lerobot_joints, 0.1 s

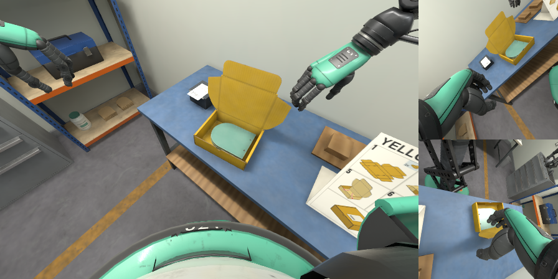R joints 115 80 -105 106 118 -84 -78, 403 -332 284, 15 -19 -97, -18 96 -22, 72, tips 15 4 125, 20 90 125, 4 91 125, -12 91 122, -27 92 108. L joints 58 80 -32 106 109 -81 -30, 432 320 355, 0 0 -100, -57 82 0, 26, tips 15 -26 124, 21 -67 125, 4 -68 125, -13 -68 121, -27 -70 109. Torso joints 318. Base. Head -5 52. Camera 98 -7 563, 57 -5 -82, -8 -100 0
{"right_j1.pos": 115.2, "right_j2.pos": 80.4, "right_j3.pos": -104.6, "right_j4.pos": 106.1, "right_j5.pos": 117.6, "right_j6.pos": -84.4, "right_j7.pos": -77.7, "right_grip.pos": 75, "right_thumb_x.pos": 15.0, "right_thumb_y.pos": 3.7, "right_thumb_z.pos": 124.7, "right_index_x.pos": 20.5, "right_index_y.pos": 89.9, "right_index_z.pos": 125.3, "right_middle_x.pos": 4.3, "right_middle_y.pos": 90.6, "right_middle_z.pos": 125.2, "right_ring_x.pos": -12.3, "right_ring_y.pos": 91.3, "right_ring_z.pos": 121.8, "right_little_x.pos": -27.5, "right_little_y.pos": 92.4, "right_little_z.pos": 108.1, "left_j1.pos": 57.5, "left_j2.pos": 79.8, "left_j3.pos": -32.4, "left_j4.pos": 105.7, "left_j5.pos": 109.4, "left_j6.pos": -81.1, "left_j7.pos": -29.6, "left_grip.pos": 27, "left_thumb_x.pos": 15.3, "left_thumb_y.pos": -26.5, "left_thumb_z.pos": 124.5, "left_index_x.pos": 21.0, "left_index_y.pos": -67.3, "left_index_z.pos": 125.3, "left_middle_x.pos": 4.2, "left_middle_y.pos": -67.7, "left_middle_z.pos": 125.5, "left_ring_x.pos": -12.7, "left_ring_y.pos": -68.1, "left_ring_z.pos": 121.5, "left_little_x.pos": -27.0, "left_little_y.pos": -69.8, "left_little_z.pos": 109.0, "t1.pos": 317.7, "forward.pos": 0.0, "left.pos": 0.0, "turn_left.pos": 0.0, "pan.pos": -4.8, "tilt.pos": 51.6}

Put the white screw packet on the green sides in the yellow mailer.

{"right_j1.pos": 115.2, "right_j2.pos": 80.3, "right_j3.pos": -102.9, "right_j4.pos": 97.9, "right_j5.pos": 118.4, "right_j6.pos": -85.2, "right_j7.pos": -75.6, "right_grip.pos": 75, "right_thumb_x.pos": 15.0, "right_thumb_y.pos": 3.4, "right_thumb_z.pos": 124.7, "right_index_x.pos": 20.6, "right_index_y.pos": 90.1, "right_index_z.pos": 125.3, "right_middle_x.pos": 4.3, "right_middle_y.pos": 90.0, "right_middle_z.pos": 125.2, "right_ring_x.pos": -12.3, "right_ring_y.pos": 91.7, "right_ring_z.pos": 121.8, "right_little_x.pos": -27.5, "right_little_y.pos": 92.1, "right_little_z.pos": 108.5, "left_j1.pos": 57.6, "left_j2.pos": 79.7, "left_j3.pos": -32.4, "left_j4.pos": 105.7, "left_j5.pos": 109.3, "left_j6.pos": -81.2, "left_j7.pos": -29.6, "left_grip.pos": 27, "left_thumb_x.pos": 15.3, "left_thumb_y.pos": -26.6, "left_thumb_z.pos": 124.5, "left_index_x.pos": 21.1, "left_index_y.pos": -67.2, "left_index_z.pos": 125.3, "left_middle_x.pos": 4.3, "left_middle_y.pos": -67.5, "left_middle_z.pos": 125.4, "left_ring_x.pos": -12.6, "left_ring_y.pos": -68.3, "left_ring_z.pos": 121.9, "left_little_x.pos": -27.1, "left_little_y.pos": -69.9, "left_little_z.pos": 109.0, "t1.pos": 317.7, "forward.pos": 0.0, "left.pos": -0.1, "turn_left.pos": 0.0, "pan.pos": -4.8, "tilt.pos": 51.6}
